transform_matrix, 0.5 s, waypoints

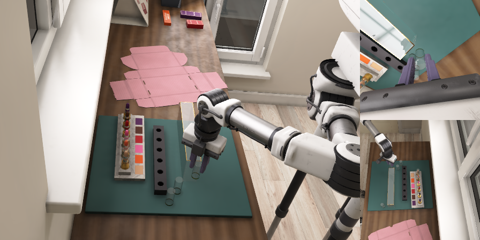R 590 69 915, 1 1 -100, -85 53 0, 23. Base. Camera 803 848 1723, -14 -76 -63, -99 7 13
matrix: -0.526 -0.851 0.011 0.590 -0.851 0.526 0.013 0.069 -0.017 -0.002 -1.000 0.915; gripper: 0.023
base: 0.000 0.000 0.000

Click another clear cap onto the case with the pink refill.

matrix: -0.773 -0.635 0.013 0.639 -0.635 0.773 0.011 0.034 -0.017 0.000 -1.000 0.971; gripper: 0.000
